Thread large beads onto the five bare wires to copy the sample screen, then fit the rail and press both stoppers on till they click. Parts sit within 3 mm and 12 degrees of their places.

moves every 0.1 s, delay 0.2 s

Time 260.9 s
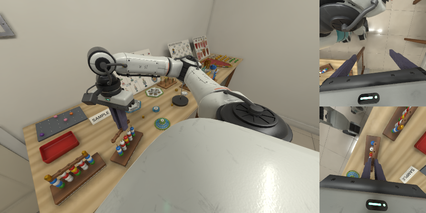C540 R457590322500600500406500533012e523541353 L432552180500600500450500414128e442503108 E440539

hold
R500501495501499500500
R500502490
R500504486
R500506484
R500507489
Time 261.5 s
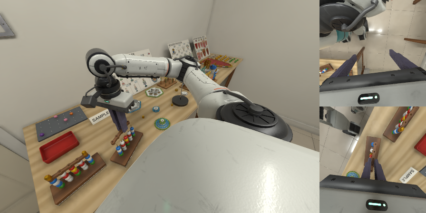C540 R457591319500600501405500532012e521541353 L432552180500600500450500414128e442503108 E440539

R500507496499500500500
R500507499
R500506501
R500505500
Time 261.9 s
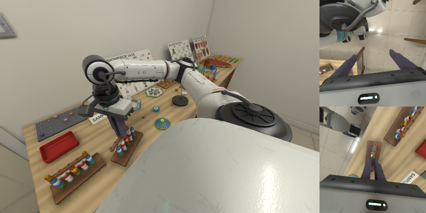C540 R457594315500600500405500532012e520543353 L432552180500600500450500414128e442503108 E440539

R500505500
R500506500
R500506500
R500505500
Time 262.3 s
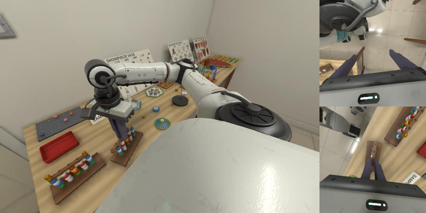C540 R457596315500600500405500532012e520544353 L432552180500600500450500414128e442503108 E440539

R500504500
hold
hold
hold
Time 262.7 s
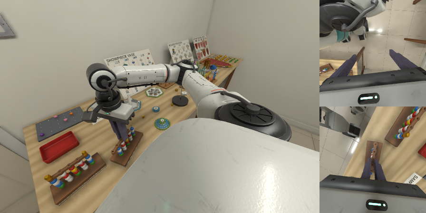C540 R457599315500600500405500532012e520544352 L432552180500600500450500414128e442503108 E440539

hold
hold
R500501501500500500510
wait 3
R500501500
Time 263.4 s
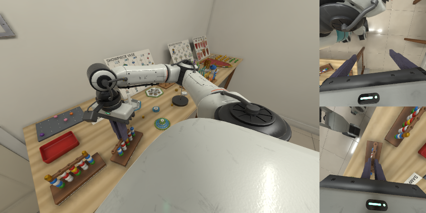C540 R457599315500600499405500532012e521545353 L432552180500600500450500414128e442503108 E440539

hold
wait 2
R500500500501500500486
hold
hold
